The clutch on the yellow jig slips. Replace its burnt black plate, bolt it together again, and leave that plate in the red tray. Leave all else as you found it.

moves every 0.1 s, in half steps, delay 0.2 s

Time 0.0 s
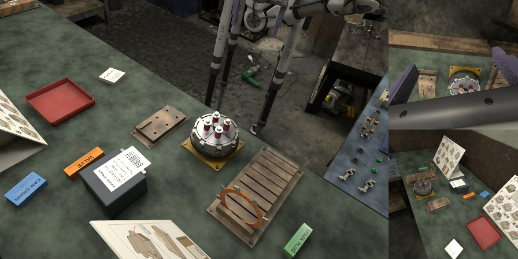C547 R550586428500600500592500462110e630564447

hold
B504498500
B515491500
B530483501
B542477501
B547475501
B544476500
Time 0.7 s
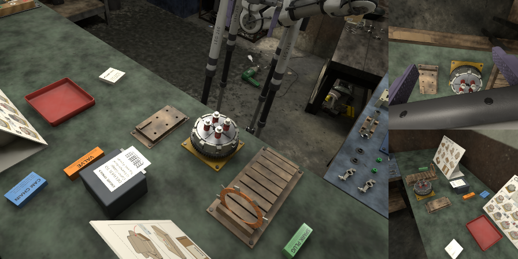C547 R543586423500600500593500462110e625564443

B535480500
B521488500
hold
hold
hold
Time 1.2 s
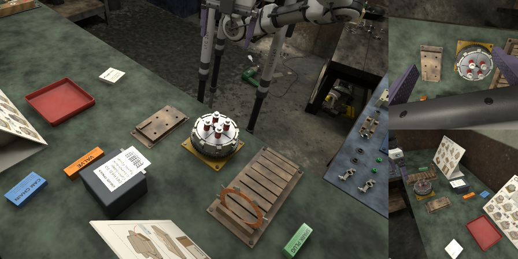C547 R526587409500600501593500462110e607564429

hold
hold
hold
hold
hold
R499500475500498500460
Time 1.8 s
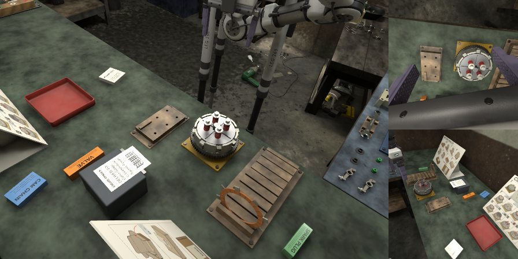C547 R528586410500600500593500462110e608564429

R498500449500496500460
R497502420500494500460
R494504402500492500500e472504472
R494512391498492501460e469506469
R496520390498492501460e468510467
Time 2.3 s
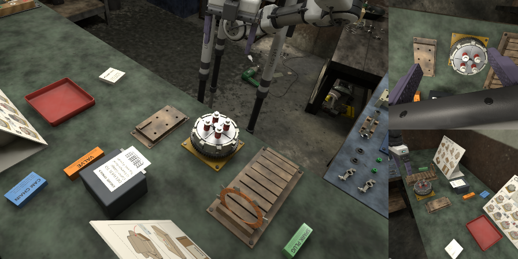C547 R527587398500600501594500465090e605565426

R495534394498490501460
R496548403498488501468
R495570420498488501500
R496582441498490501500
R498576467497492499500
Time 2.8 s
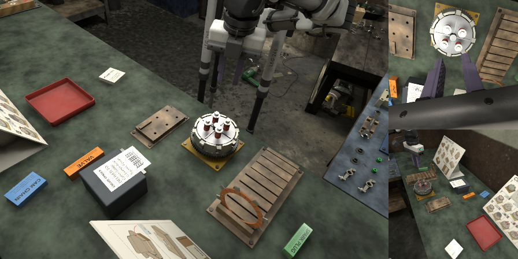C547 R526595372500600501596501474022e597568417

R499558487
R499530498498498501500
hold
hold
R500500500
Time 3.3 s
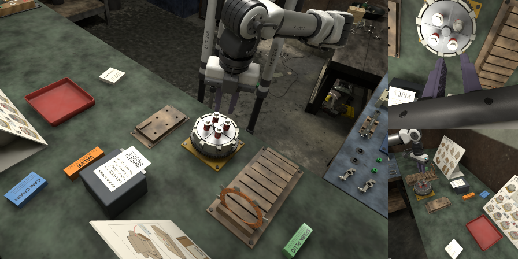C547 R526610366500600500598500478022e597576414

R500504500
R499524498500506500500
R499546498500510500500
R499564498500512500500
R497570499500512500500
R499558498
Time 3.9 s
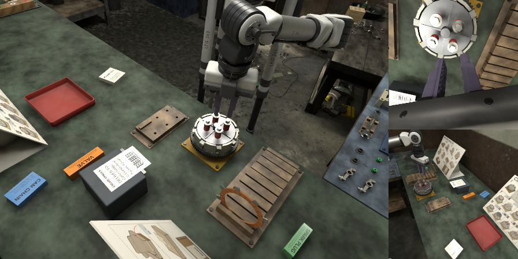C547 R525614365500600500597500475022e598579413

R499538498
R500518500
hold
hold
R500498500500500500478
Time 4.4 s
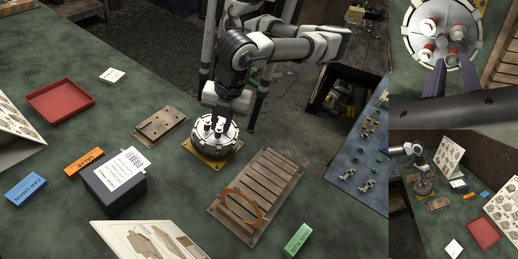C547 R525627365500600500595500470022e600585412

hold
R500500500
hold
hold
hold
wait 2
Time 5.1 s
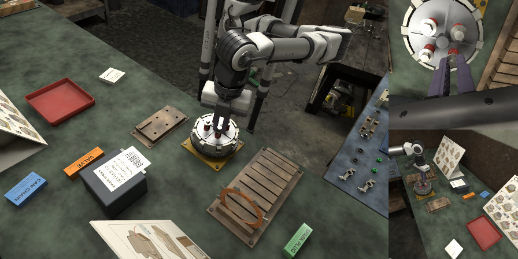C547 R525627365500600500595500470011e600585412

R502500499500452500500e500482506
R502500499500404500500
R500500500500380500500
R500500500500380500500
R500500500500378500500
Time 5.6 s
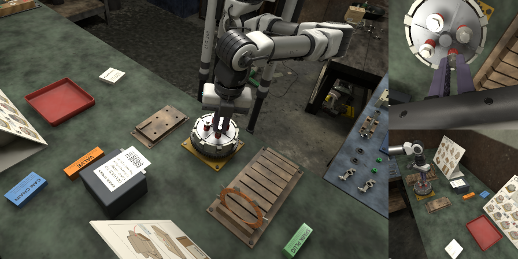C547 R525627365500600500600500502011e600582413

R500500500501378502500
R498500501501378502500e499492503
R498500501501378502500
R497500499501378502500e501508497
R500500500500378500500
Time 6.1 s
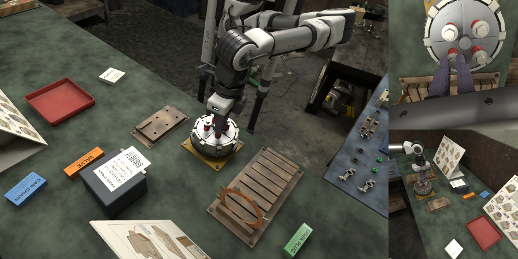C547 R526627365500600500545500589011e600576415

R499500498500378500500e500502500
R499500498500378500500e502504499
R499500498500378500500e500500500
R499500498498378501500e502504499
R499500498498378501500
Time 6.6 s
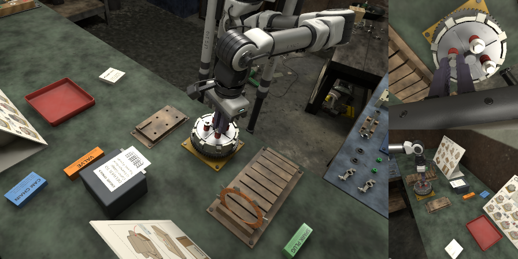C547 R525627365500600501442500581011e599576415

R499500498498378501500e502506499
R499500498500378500500e502502499
R499500498500378500500e501506497
R499500498500378500500e500500500
R499500498500378500500e501500502
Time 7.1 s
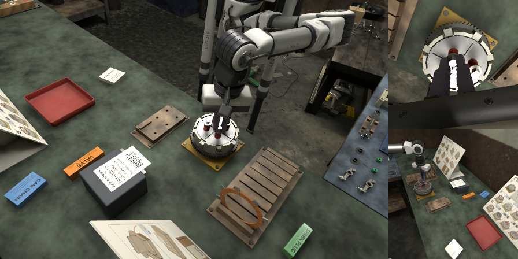C547 R525627365500600500401500486011e599576415

R502500499500378500500e502504499
R502500499498376501500
R500500500500376500500
R500500500500386500510e494470511
R500500500500426500500
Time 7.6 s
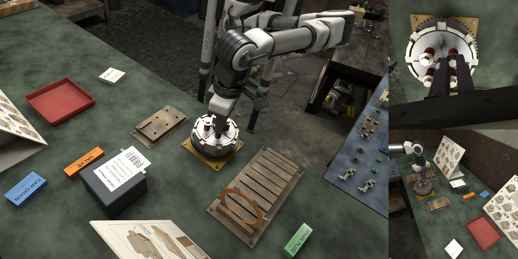C547 R525627365500600500467500406011e599575416

R500500500500468500500
R500500500500492500500
hold
hold
hold
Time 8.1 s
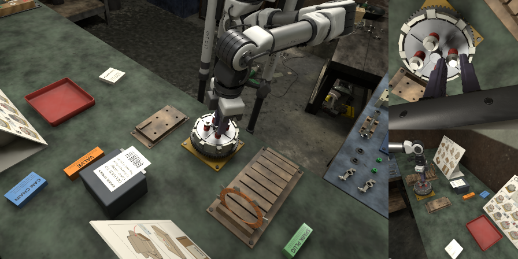C547 R525627365500600500523500403021e599571417

hold
R500500500500548500500
R502500499500596500500
R500502500500620500500
R500500500500622500500
R500500500500622500500
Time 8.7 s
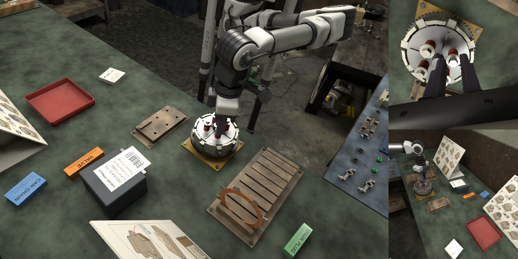C547 R525627365500600500480500402021e599573416

R502500499500622500500
R500502500499622498500
R500500500498622501500
R500500500498620501500
R500500500500620500500e501508497
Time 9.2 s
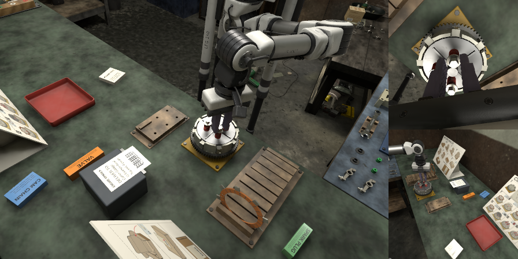C547 R525627365501600500404501473021e600582413

R498500501499622498500
R500500500500622500500e499508496
R500502500500622500500e501498502
R502500499500622500500e499492503
R500498500500622500500
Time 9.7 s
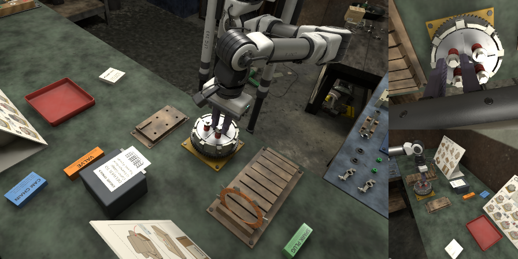C547 R525627365500600500431500572021e600586412

R500500500500620500500e500498500
R499500498500620500500
R500498500500622500500e499504498
R498500501500622500500e501494504
R500502500500622500500
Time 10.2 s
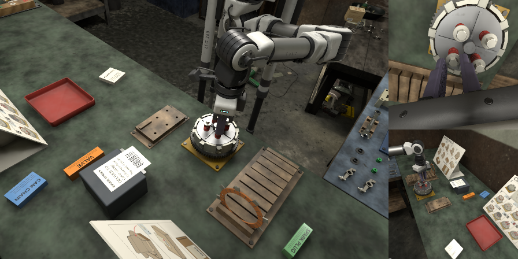C547 R525627365500600500532500595021e600585412

R502500499498622501500e501510497
R500500500500622500500e501496502
R500500500499622498500e499490503
R500500500499614498479
R500500500500576500500
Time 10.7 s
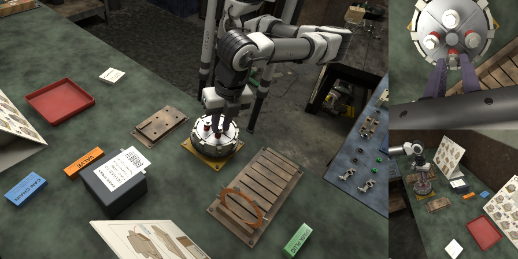C547 R525627365500600500599500516021e600585412

R500500500500532500500
hold
hold
hold
hold
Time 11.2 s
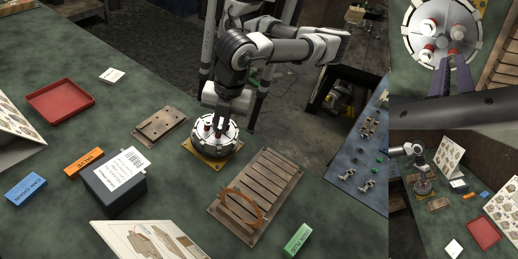C547 R525627365501600500596499471011e600587411

hold
R500500500501452502500
R500500500501404502500
R500500500500380500500
R500500500500380500500
R500500500500380500500
R500500500501378502500
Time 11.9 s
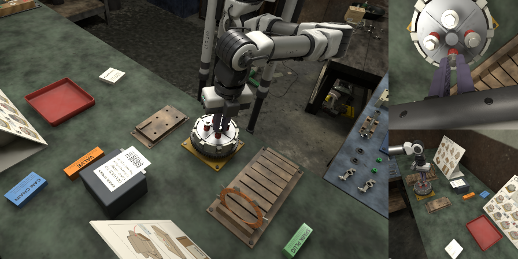C547 R525627365501600500594499535011e600583413

R498500501500378500500
R498500501500378500500e499478509
R498500501500378500500e500490504
R500500500501378502500e501496502
R500500500500380500500e502504499
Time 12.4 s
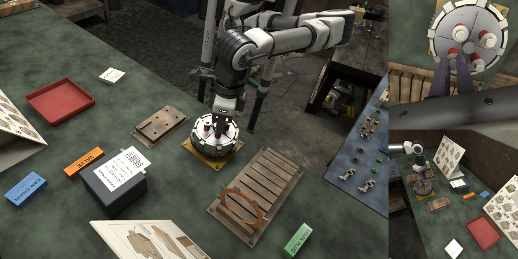C547 R525627365501600500513500599011e599576415

R499500498500380500500
R499500498500378500500e501506497
R499500498498378501500
R499500498498378501500e504508499
R499500498498378501500e502506499
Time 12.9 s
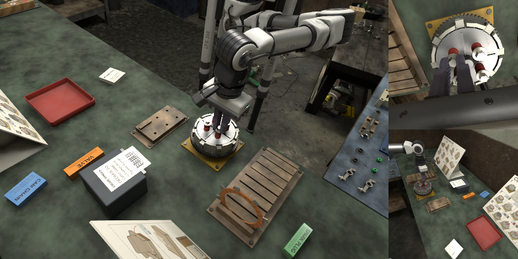C547 R525627365501600501418500558011e599575415

R499500498500378500500e502506499
R499500498500378500500e500500500
R499500498500378500500e501494504
R499500498498378501500e502504499
R500500500498378501500
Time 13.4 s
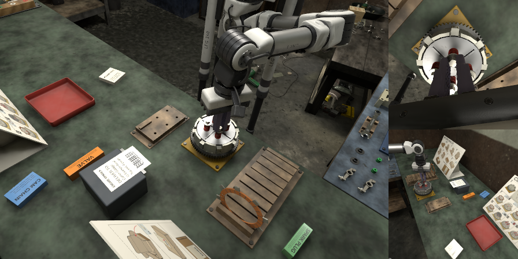C547 R525627365500600501411501454011e599576415

R500500500500378500500e501498502
R502500499500378500500e500502500
R500500500500386500510
R500500500500426500500
R500500500500468500500
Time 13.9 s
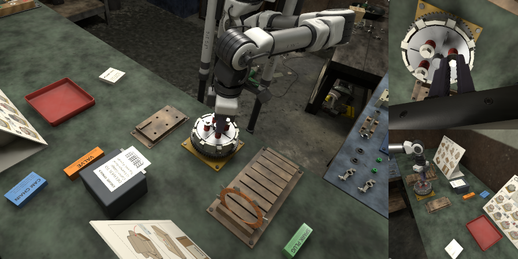C547 R525626365500600500499500400011e599575415

hold
hold
R500500500500500500500
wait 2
R500500500500548500500
R500500500500596500500
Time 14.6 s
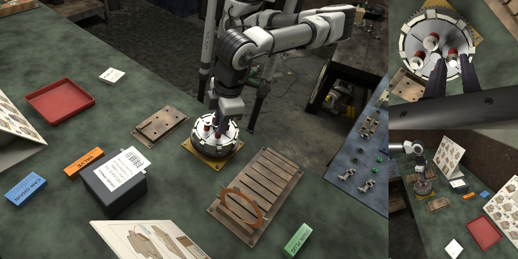C547 R525626365500600500522500403021e599573416

R500502500500620500500
R502500499500622500500
R500500500500622500500e503538486
R500500500500622500500
R500502500500622500500
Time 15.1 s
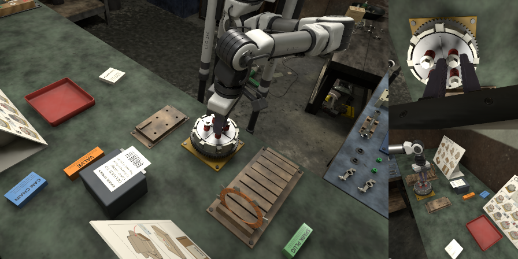C547 R525626365500600500440500420021e600579414

R500500500500622500500
R500500500500622500500e500500500
R500500500497622499500
R500500500498620501500e501496502
R500500500500620500500e501496502
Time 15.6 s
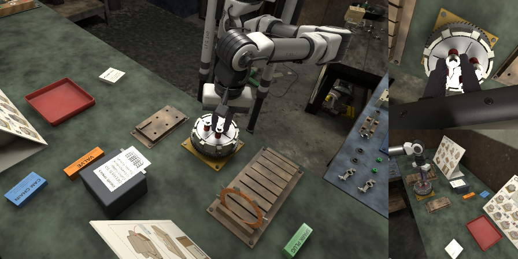C547 R525627365500600500401500516021e600585412

R502500499500622500500
R500500500500622500500e500500500
R500500500500622500500e499492503
R500500500499622498500
R500500500500622500500e499504498
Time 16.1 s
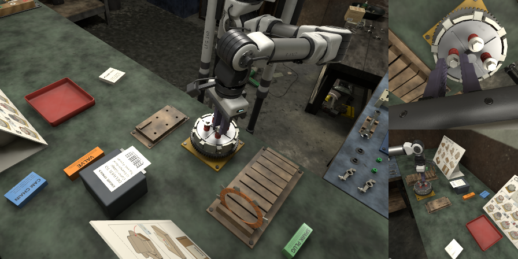C547 R525627365500600500468500595021e600586412

R500500500500622500500e501496502
R502500499500620500500
R500500500500622500500e500498500
R498500501500622500500e501492502
R500500500500622500500
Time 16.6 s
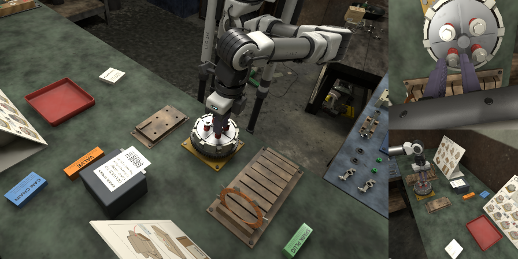C547 R525627365500600500569500572021e600585412

R500500500500622500500e499506498
R499500498500614500479e499492503
R500500500497574499500
R500500500498532501500
R500500500500508500500
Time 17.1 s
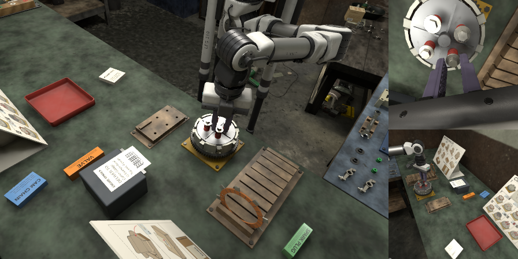C547 R525626365500600500597500477021e600585412

R500500500
hold
hold
hold
hold
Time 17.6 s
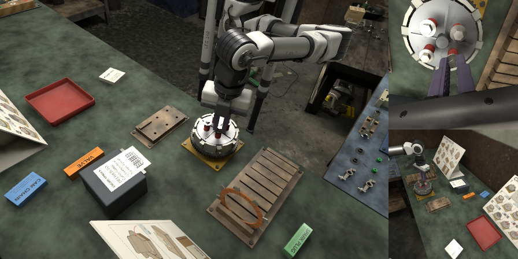C547 R525627365500600500596500470011e600585412

R500500500500452500500
R500500500500404500500
R500500500500380500500
R500500500501378502500
R500500500501378502500
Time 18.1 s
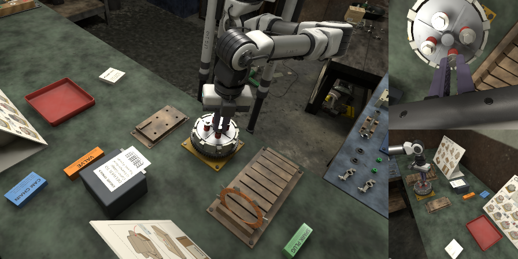C547 R525626365500600500599500513011e600582413

R500500500500378500500
R500500500500378500500e497488503
R500500500500378500500
R500500500500378500500e500500500
R500500500500378500500e500500500
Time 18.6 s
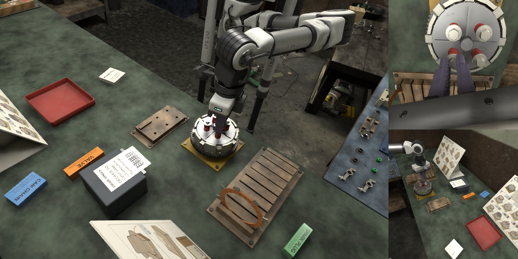C547 R525626365500600500534500594011e600576415

R500500500501378502500e499504498
R500500500501378502500e500500500
R497500499500378500500e501496502
R499500498500378500500e501506497
R499500498500378500500
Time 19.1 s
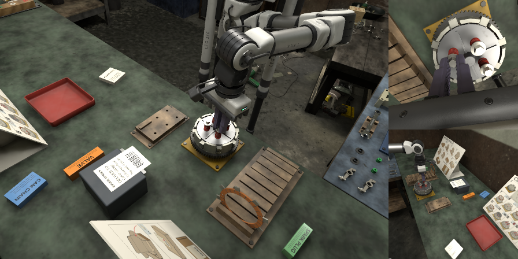C547 R525626365500600500432500574011e600575416

R500500500500378500500e502506499
R500500500498378501500e503502501
R499500498498378501500e502504499
R499500498500378500500e500500500
R499500498500378500500e500498500
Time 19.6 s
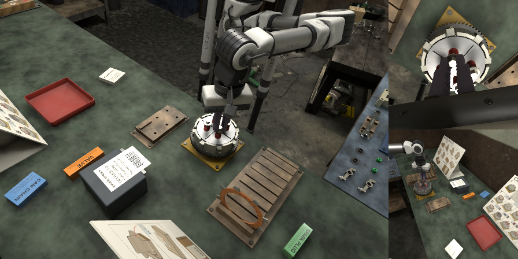C547 R525626365500600500403500474011e599576415

R500500500500378500500e502504499
R500500500500378500500
R500500500500378500500
R500500500500386500510e496470512
R500500500500424500500
